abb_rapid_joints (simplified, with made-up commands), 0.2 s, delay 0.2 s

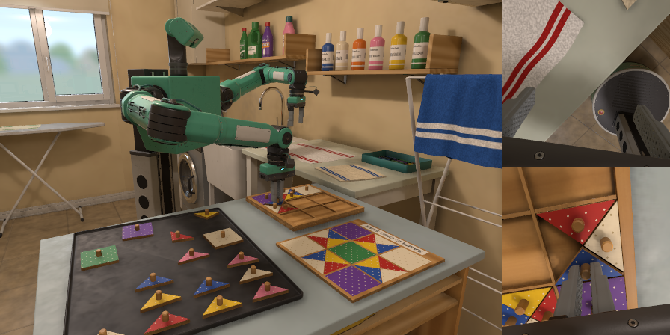R joints 88 34 -101 102 -94 79 99, 564 -125 42, 0 0 -100, -50 -86 1, 11. L joints -9 105 17 127 106 -87 40, 406 412 221, 0 0 -100, 0 -100 0, 110. Torso joints 640. Base. Camera 1021 -1093 439, -48 84 -26, 87 50 -1
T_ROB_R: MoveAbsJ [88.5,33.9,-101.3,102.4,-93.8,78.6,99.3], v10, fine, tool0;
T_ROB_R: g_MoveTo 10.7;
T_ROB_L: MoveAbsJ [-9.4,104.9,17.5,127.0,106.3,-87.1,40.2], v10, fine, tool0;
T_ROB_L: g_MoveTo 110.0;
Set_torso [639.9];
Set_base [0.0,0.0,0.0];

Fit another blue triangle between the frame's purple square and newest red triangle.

T_ROB_R: MoveAbsJ [88.1,34.0,-101.5,102.4,-94.3,78.3,99.3], v20, fine, tool0;
T_ROB_R: g_MoveTo 0.0;
